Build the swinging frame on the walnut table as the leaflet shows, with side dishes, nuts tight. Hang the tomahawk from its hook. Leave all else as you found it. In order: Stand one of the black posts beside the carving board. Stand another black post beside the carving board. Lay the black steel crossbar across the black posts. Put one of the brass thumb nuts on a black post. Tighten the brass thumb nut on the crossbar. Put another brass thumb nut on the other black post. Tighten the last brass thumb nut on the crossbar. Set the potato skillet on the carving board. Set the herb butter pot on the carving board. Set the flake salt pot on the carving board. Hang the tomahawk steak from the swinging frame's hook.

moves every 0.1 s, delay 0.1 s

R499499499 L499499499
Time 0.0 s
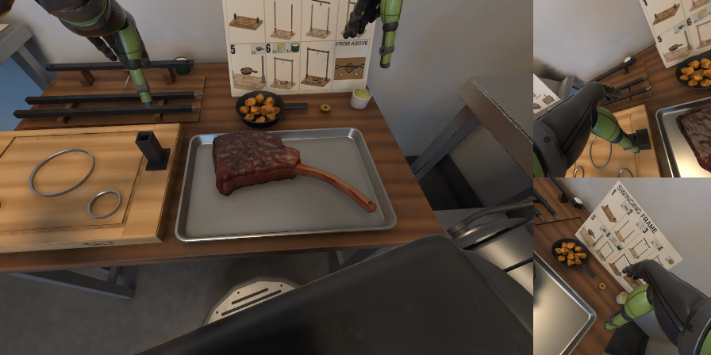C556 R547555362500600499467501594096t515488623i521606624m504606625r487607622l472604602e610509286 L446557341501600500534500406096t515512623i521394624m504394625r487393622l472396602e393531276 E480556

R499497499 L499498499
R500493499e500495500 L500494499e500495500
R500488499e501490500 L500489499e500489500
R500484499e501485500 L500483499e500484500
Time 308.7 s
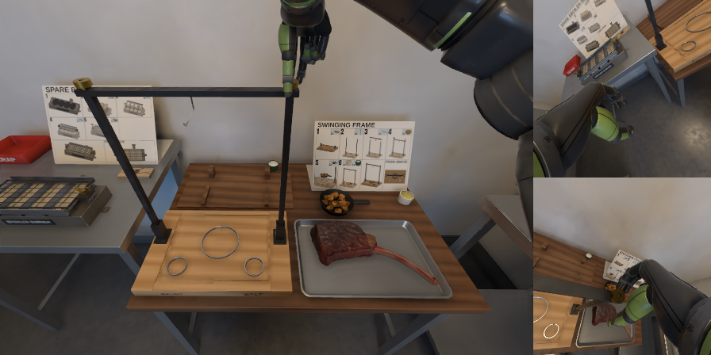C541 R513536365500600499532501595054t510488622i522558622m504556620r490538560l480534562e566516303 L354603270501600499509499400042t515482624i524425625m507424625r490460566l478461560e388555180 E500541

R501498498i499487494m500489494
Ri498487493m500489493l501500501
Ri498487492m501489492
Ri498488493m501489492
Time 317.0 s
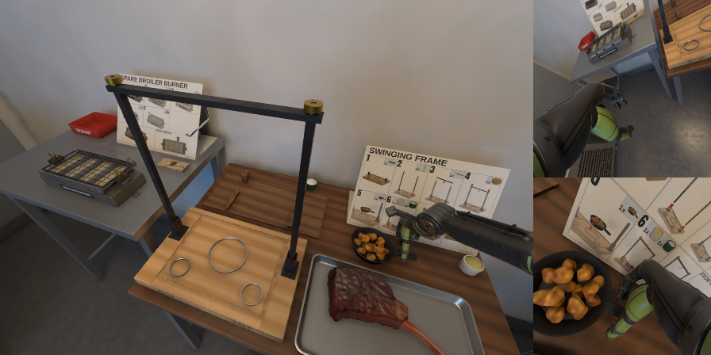C540 R612666357494598483536518592046t509479619i520538613m505543614r490538560l481533564e617575278 L354602270501600499509499400042t515482624i524425625m507424625r490460566l478461560e387555180 E500541

R501505500
R500504500
R501505500
R501505500
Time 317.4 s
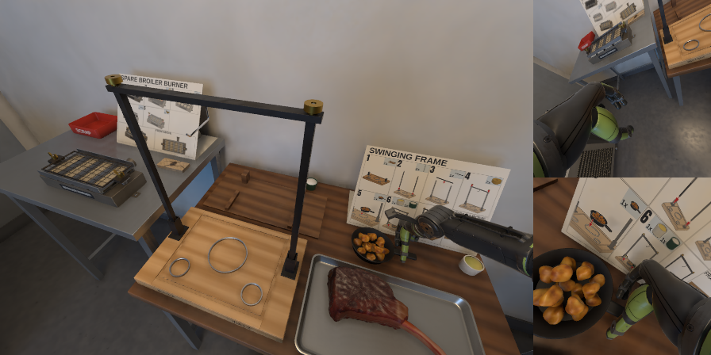C540 R612668357494598483536518592046t509479619i520538613m505543614r490538560l481533564e616576279 L354602270501600499509499400042t515482624i524425625m507424625r490460566l478461560e387555180 E500541

R500505499
R500504498
R500504498
R500504498
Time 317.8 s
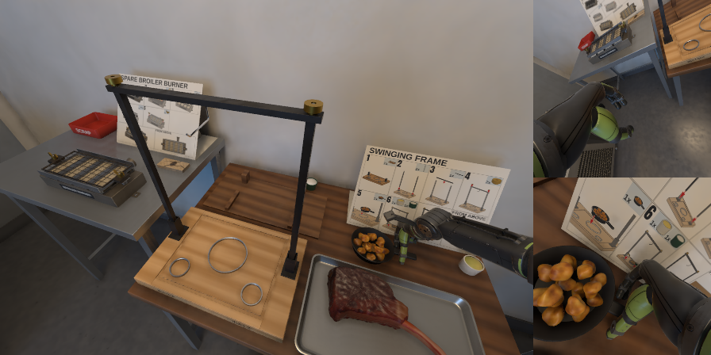C540 R612671357494598483536518592046t509479619i520538613m505543614r490538560l481533564e616578279 L354602270501600499509499400042t515482624i524425625m507424625r490460566l478461560e387555180 E500541

R499505498
R499505498
R500504498
R500504498
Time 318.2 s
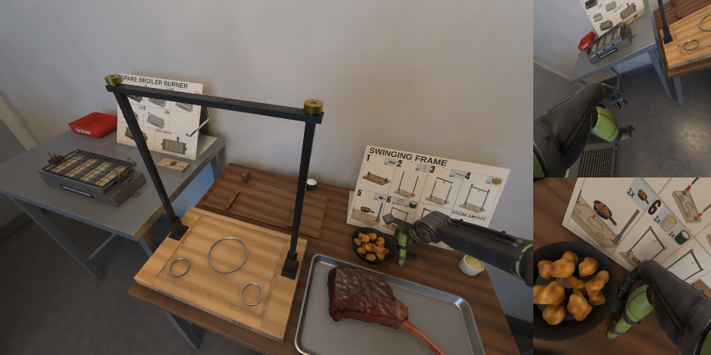C540 R612673356494598483536518592046t509479619i520538613m505543614r490538560l481533564e616579279 L354602270501600499509499400042t515482624i524425625m507424625r490460566l478461560e387555180 E500541

R500505498
R500505499
R500504500
R500499499i500502501m500501500
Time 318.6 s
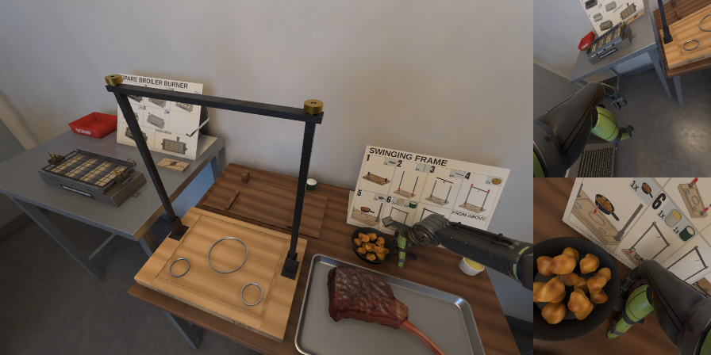C540 R612675356494598483536518592046t509479619i520537613m505542613r490538560l481533564e615580279 L354602270501600499509499400042t515482624i524425625m507424625r490460566l478461560e387555180 E500541

R500499499m500502501
hold
hold
Rm500500501
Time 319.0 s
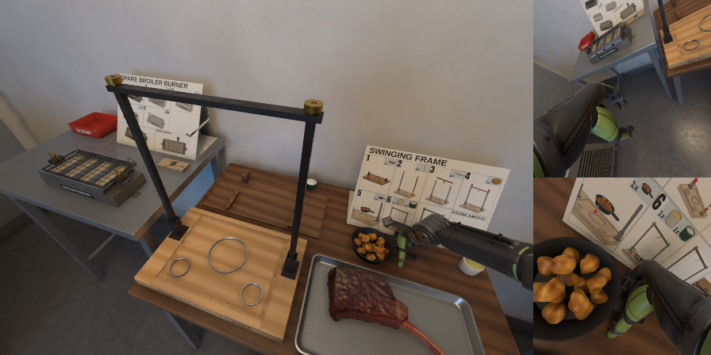C540 R612675356494598483536518592047t509479619i520540614m505543614r490538560l481533564e615579279 L354602270501600499509499400042t515482624i524425625m507424625r490460566l478461560e387555180 E500541

hold
R500499499m500500501
R499498496
R497496493
R497496490501500500500
R498496490503500500500m500500499
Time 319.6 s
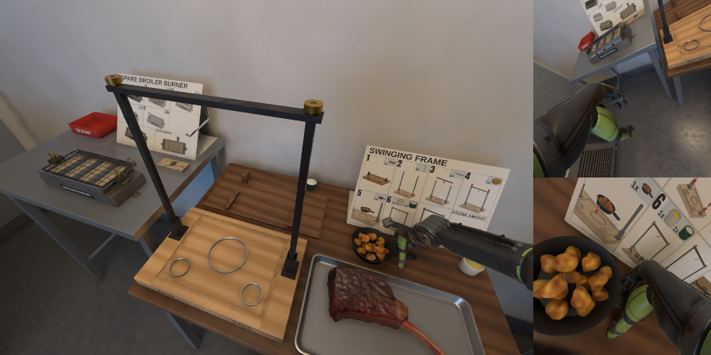C540 R610674353494598483536518592047t509479619i520540614m505543615r490538560l481533564e617578276 L354602270501600499509499400042t515482624i524425625m507424625r490460566l478461560e387555180 E500541

R498494492505500501500
R499492495507500502500
R499493497505500502500i500497498
Ri499495496
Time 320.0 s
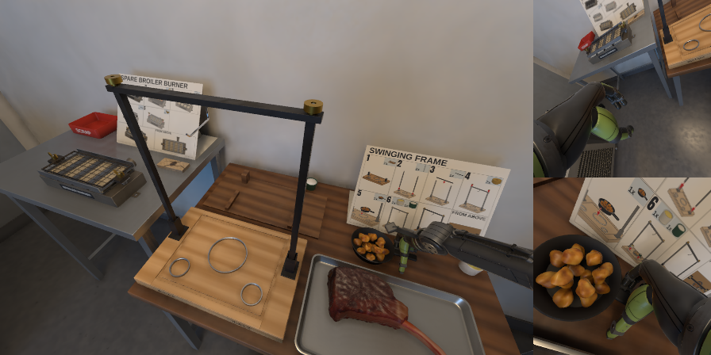C540 R610672351492599491536512593048t509479619i520542615m505543614r490538560l481533564e621577271 L354602270501600499509499400042t515482624i524425625m507424625r490460566l478461560e387555180 E500541

Ri499493495
Ri499492494
hold
Ri500497497m500497496r500497503l501500505
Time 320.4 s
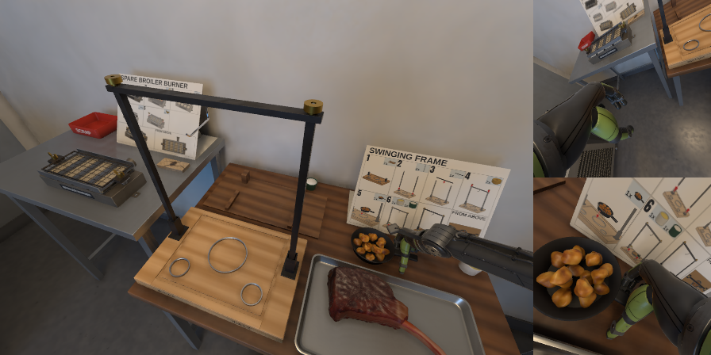C540 R609672351492599491536511593046t509479619i520536612m505543614r490538560l481533564e621577271 L354602270501600499509499400042t515482624i524425625m507424625r490460566l478461560e387555180 E500541

Rt501509504i500501501m500495494r500499506l501501507
Rt503516505i500503502m500496494r500499506
Rt504524506m500497495r500498505l501501505
Rt505535505m500501500r500498503l501500504
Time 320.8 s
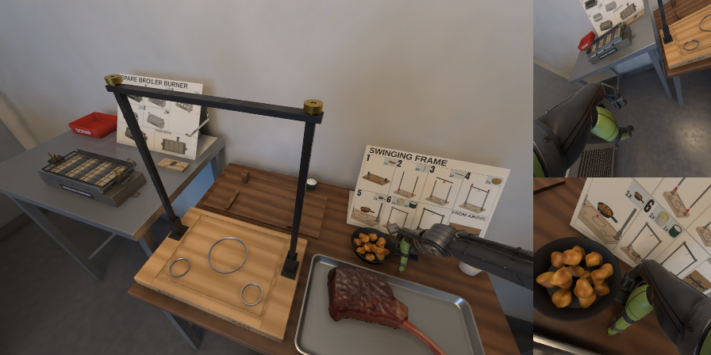C540 R609671351492599491536511593034t510491623i520539614m505540609r491536566l481534570e621577271 L354602270501600499509499400042t515482624i524425625m507424625r490460566l478461560e387555180 E500541

Rt504535501m500500501r500497503l501500504
Rt505535497i500496495m501497494r500498503l502500504
Rt505535491m501494492r500498503l502500504
R500498500t505535487i501494495m502492491r500498503l502500504
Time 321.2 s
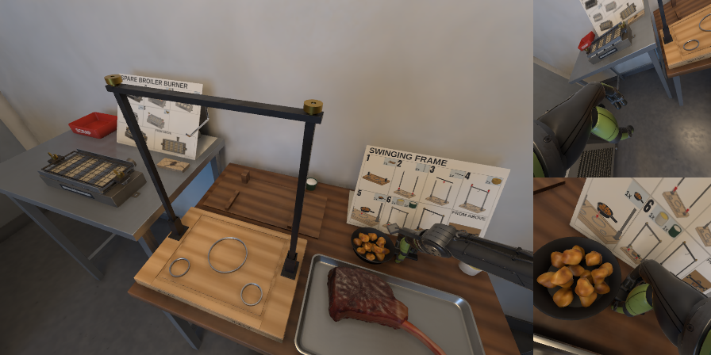C540 R610672351492599491536511593000t515525626i520541613m505541609r491533569l481533575e621577271 L354602270501600499509499400042t515482624i524425625m507424625r490460566l478461560e387555180 E500541

Rt505535486m502491490l501500504
Rt504534484m501491490r500498503l501501504
Rt503533483m500491490r500498504
Rt502532483i501491494
